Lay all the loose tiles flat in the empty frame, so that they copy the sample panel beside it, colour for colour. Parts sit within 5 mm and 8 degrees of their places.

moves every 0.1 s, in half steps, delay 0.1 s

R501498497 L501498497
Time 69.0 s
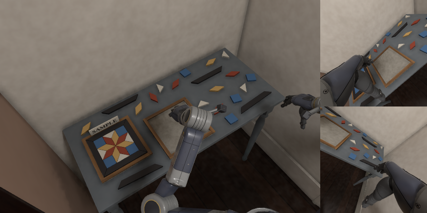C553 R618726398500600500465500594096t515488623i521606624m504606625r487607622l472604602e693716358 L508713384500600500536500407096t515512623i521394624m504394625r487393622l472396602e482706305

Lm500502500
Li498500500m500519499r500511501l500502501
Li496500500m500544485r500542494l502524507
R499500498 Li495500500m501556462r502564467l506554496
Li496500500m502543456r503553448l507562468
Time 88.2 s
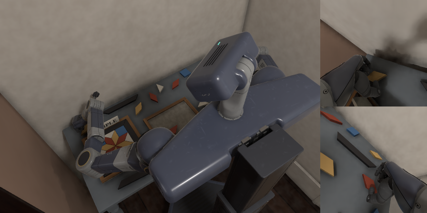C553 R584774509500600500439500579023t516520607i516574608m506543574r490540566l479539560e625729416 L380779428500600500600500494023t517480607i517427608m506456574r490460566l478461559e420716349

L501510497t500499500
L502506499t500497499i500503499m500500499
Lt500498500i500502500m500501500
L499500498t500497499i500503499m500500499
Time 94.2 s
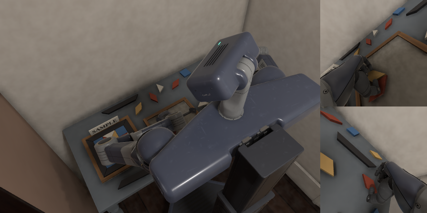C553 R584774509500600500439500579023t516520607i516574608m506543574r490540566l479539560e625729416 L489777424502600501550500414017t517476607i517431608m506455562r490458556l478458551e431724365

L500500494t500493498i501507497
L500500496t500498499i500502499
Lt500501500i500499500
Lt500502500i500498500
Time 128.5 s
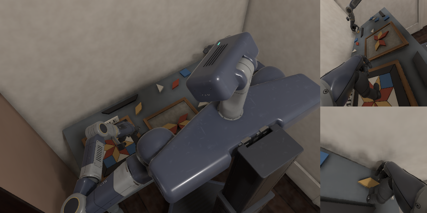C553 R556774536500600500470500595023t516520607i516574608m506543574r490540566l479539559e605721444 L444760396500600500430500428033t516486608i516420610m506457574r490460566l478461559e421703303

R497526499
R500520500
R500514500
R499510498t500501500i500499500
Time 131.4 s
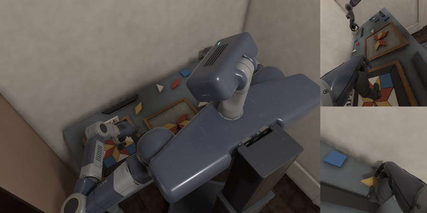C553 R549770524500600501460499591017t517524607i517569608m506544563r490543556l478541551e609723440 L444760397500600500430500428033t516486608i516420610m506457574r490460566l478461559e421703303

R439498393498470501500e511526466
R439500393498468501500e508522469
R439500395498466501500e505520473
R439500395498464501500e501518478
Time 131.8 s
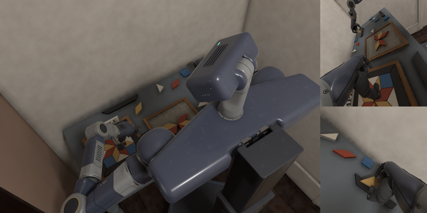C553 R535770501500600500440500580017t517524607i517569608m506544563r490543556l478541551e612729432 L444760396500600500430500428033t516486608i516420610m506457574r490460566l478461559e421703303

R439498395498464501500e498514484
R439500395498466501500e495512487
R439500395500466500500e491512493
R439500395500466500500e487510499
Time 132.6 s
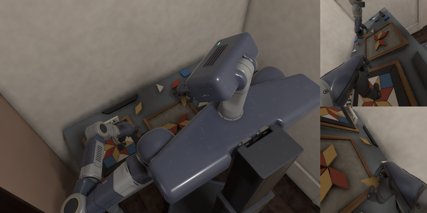C553 R509770455500600499409500541017t517524607i517569608m506544563r490543556l478541551e608735427 L444760396500600500430500428033t516486608i516420610m506457574r490460566l478461559e421703303

R451506414498478501500
R462510431500484500500
R476516453500490500500
R488520474
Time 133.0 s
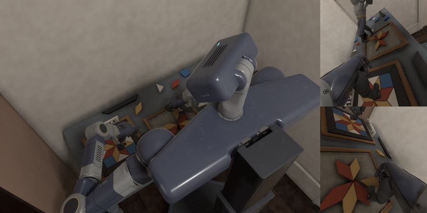C553 R498772438500600499404500527017t517524607i517569608m506544563r490543556l478541551e600739428 L444760396500600500430500428033t516486608i516420610m506457574r490460566l478461559e421703303

R497514491499498503500
hold
hold
hold
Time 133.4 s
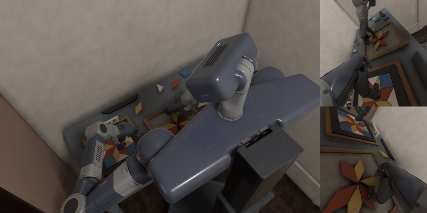C553 R497774436499600499403500526017t517524607i517569608m506544563r490543556l478541551e599740427 L444760396500600500430500428033t516486608i516420610m506457574r490460566l478461559e421703303

hold
hold
hold
R504498500
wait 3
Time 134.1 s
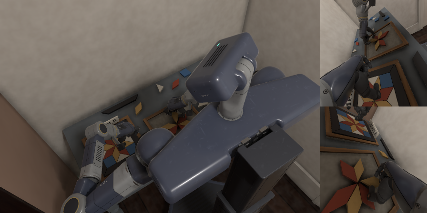C553 R498774436499600499403499526017t517524607i517569608m506544563r490543556l478541551e600740427 L444760396500600500430500428033t516486608i516420610m506457574r490460566l478461559e421703303

R501504497499500498500
R501510497497500499500
R501510497
R504508499
R507506497
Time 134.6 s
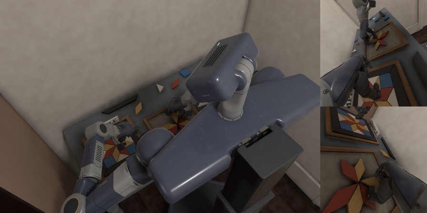C553 R497776436500600497403500526017t517524607i517569608m506544563r490543556l478541551e600740427 L444760396500600500430500428033t516486608i516420610m506457574r490460566l478461559e421703303

R509504497
R507502497
R506500498t500507498i501493498
R506500498t500502499i500498499
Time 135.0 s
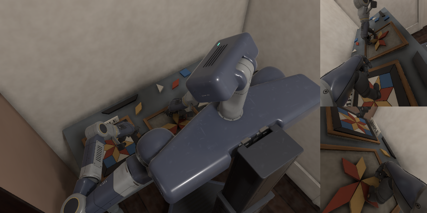C553 R499777436500600497403500526017t517524607i517569608m506544563r490543556l478541551e601740426 L444760396500600500430500428033t516486608i516420610m506457574r490460566l478461559e421703303

R504500499t500499500i500501500
Rt500497500i500502500
Ri500503500
Rm500499503r500499502l500500502
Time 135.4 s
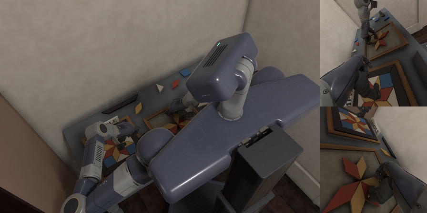C553 R499777436500600497403500526018t517523607i517569608m506544563r490543556l478541551e601740425 L444760396500600500430500428033t516486608i516420610m506457574r490460566l478461559e421703303

Rm500500506r500499504l501497503
Rm500500507r500497505l501498505
Rm500500506r500499506l500500504
Rm500500505l500500503
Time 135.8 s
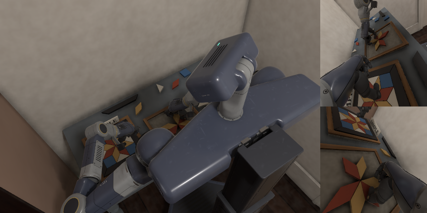C553 R499777436500600497403500526022t517521607i517572608m506544568r490541560l479539554e601740425 L444760396500600500430500428033t516486608i516420610m506457574r490460566l478461559e421703303

Rm500500504r500501503l500500503
R502496499m500500503r500500502
R501482504500502500500r500500502
R503470514500506500500l501500501
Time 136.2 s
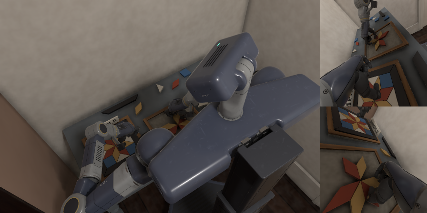C553 R499777436500600497403500526022t517521607i517572608m506544574r490541564l478539558e601740426 L444760396500600500430500428033t516486608i516420610m506457574r490460566l478461559e421703303

R504468545500514500500r500500501
R504472580502522499500t500499500i500502500e489486528
R505484605502530499500e488484530
R504494614502536499500e484486527
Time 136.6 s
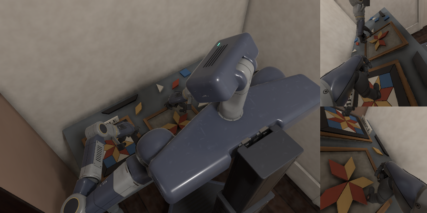C553 R499771446500600498407501536022t517521607i517572608m506544574r490540566l479539559e599738429 L444760396500600500430500428033t516486608i516420610m506457574r490460566l478461559e421703303

R503498616503538501500e480488527
R505498618503538501500
R505500616502538499500
R504500609502536499500
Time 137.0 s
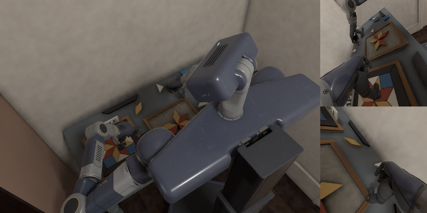C553 R500770471500600498420501560023t517520607i517574608m506544574r490540566l479539559e595735436 L444760396500600500430500428033t516486608i516420610m506457574r490460566l478461559e421703303

R503506595504528499500
R505512577504520500500e479482525
R504516550503514501500
R503518526502508499500
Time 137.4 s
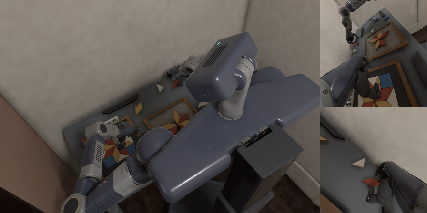C553 R500771493500600499435500576023t517520607i517574608m506544574r490540566l479539559e589731442 L444760396500600500430500428033t516486608i516420610m506457574r490460566l478461559e421703303

R503512509502504499500
R503504501
hold
hold
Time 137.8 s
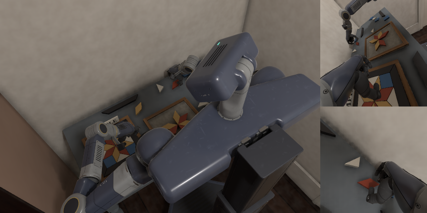C553 R501774496500600500438500578023t517520607i517574608m506544574r490540566l479539559e588731443 L444760396500600500430500428033t516486608i516420610m506457574r490460566l478461559e421703303

hold
R501512497
R499522498
R499524498
R501522497
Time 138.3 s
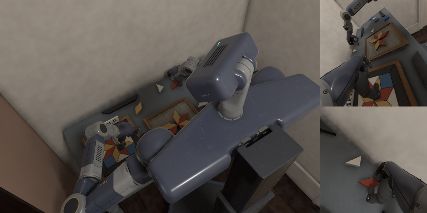C553 R500777496500600500438500578023t517520607i517574608m506544574r490540566l479539559e588732442 L444760396500600500430500428033t516486608i516420610m506457574r490460566l478461559e421703303

R501516497501500502500
R502510499t500501500i500499500
R504506499t500504499i500497499m500500499
R502504499t500502500i500498500m500499500
